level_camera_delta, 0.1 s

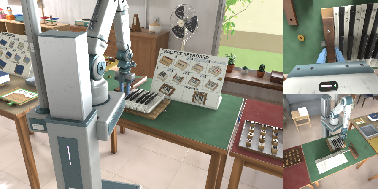R -86 590 1268, -1 100 -1, 88 0 -47, 30. Base. Camera 1431, 1 43 90, 100 -2 0

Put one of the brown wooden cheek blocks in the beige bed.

R500503500500500500471 B500500500
